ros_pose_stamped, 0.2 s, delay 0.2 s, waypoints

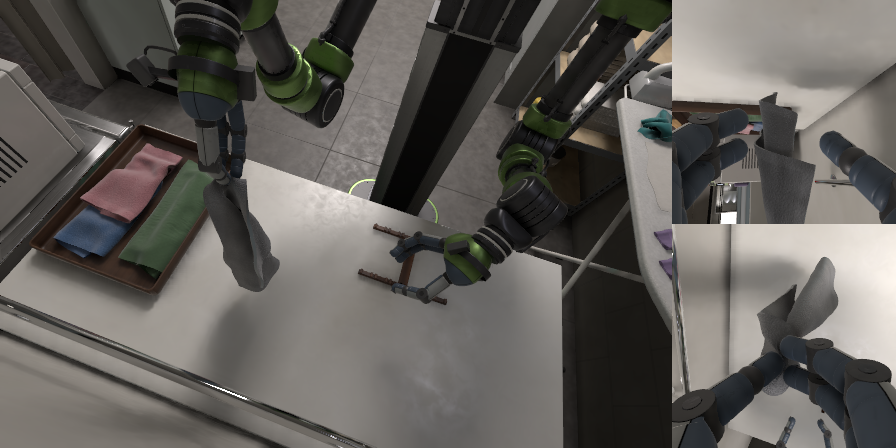R 646 -301 1281, 25 6 -97, -94 -23 -26, 0, tips 0 -9 146, 12 6 147, -12 6 147. L 604 -19 1079, 20 -72 -66, 98 18 11, 50, tips 0 34 145, 12 -33 146, -12 -33 146. Base. Camera 861 -110 1628, -48 -8 -87, -32 94 9
right_pose: {position: {x: 0.6455, y: -0.3009, z: 1.2813}, orientation: {x: -0.781, y: 0.611, z: -0.080, w: 0.103}}
right_gripper: {position: 0.0000}
right_thumb: {thumb_x: 0.0000, thumb_y: -0.0091, thumb_z: 0.1462}
right_index: {index_x: 0.0115, index_y: 0.0061, index_z: 0.1474}
right_middle: {middle_x: -0.0115, middle_y: 0.0061, middle_z: 0.1467}
left_pose: {position: {x: 0.6040, y: -0.0191, z: 1.0790}, orientation: {x: 0.602, y: 0.685, z: -0.224, w: 0.344}}
left_gripper: {position: 0.0498}
left_thumb: {thumb_x: 0.0000, thumb_y: 0.0341, thumb_z: 0.1454}
left_index: {index_x: 0.0115, index_y: -0.0329, index_z: 0.1464}
left_middle: {middle_x: -0.0115, middle_y: -0.0328, middle_z: 0.1463}
base: {forward: 0.0000, left: 0.0000, turn_left: 0.000}

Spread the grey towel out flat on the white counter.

right_pose: {position: {x: 0.6458, y: -0.3001, z: 1.2819}, orientation: {x: -0.782, y: 0.609, z: -0.081, w: 0.105}}
right_thumb: {thumb_x: 0.0000, thumb_y: 0.0081, thumb_z: 0.1381}
right_index: {index_x: 0.0115, index_y: -0.0068, index_z: 0.1415}
right_middle: {middle_x: -0.0115, middle_y: -0.0059, middle_z: 0.1413}
left_pose: {position: {x: 0.6040, y: -0.0186, z: 1.0790}, orientation: {x: 0.603, y: 0.686, z: -0.220, w: 0.343}}
left_gripper: {position: 0.0505}
left_thumb: {thumb_x: 0.0000, thumb_y: 0.0345, thumb_z: 0.1454}
left_index: {index_x: 0.0115, index_y: -0.0334, index_z: 0.1464}
left_middle: {middle_x: -0.0115, middle_y: -0.0330, middle_z: 0.1462}
base: {forward: 0.0000, left: 0.0006, turn_left: 0.000}
